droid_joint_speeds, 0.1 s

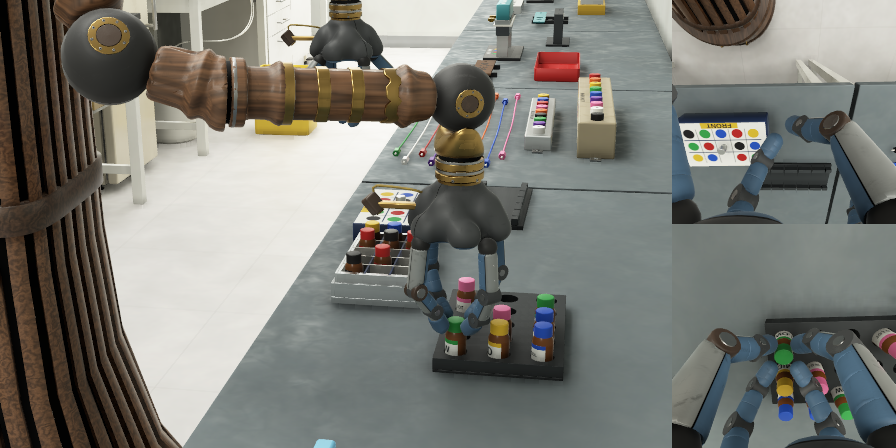R joints 66 37 -87 83 37 -86 -22, 628 -368 68, 0 0 -100, 77 64 0, 29, tips 0 -24 179, 24 0 179, 0 24 178, -24 0 179. L joints 72 80 -136 128 49 -63 22, 398 320 174, 1 0 -100, -65 76 0, 12, tips 0 16 179, 146 0 158, 0 -16 179, -146 0 158. Torso joints 666. Camera 676 -1697 625, -14 94 -31, 99 14 -2

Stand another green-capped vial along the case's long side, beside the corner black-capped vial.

[-0.02, 0.03, -0.02, -0.02, 0.03, 0.02, -0.11, 0.88, 0.000, 0.032, 0.005, -0.026, 0.000, 0.000, 0.000, -0.020, 0.000, 0.024, 0.000, 0.000, 0.00, 0.00, 0.00, 0.00, 0.00, 0.00, 0.00, 0.94, 0.000, 0.000, 0.000, 0.000, 0.000, 0.000, 0.000, 0.000, 0.000, 0.000, 0.000, 0.000, 0.000]
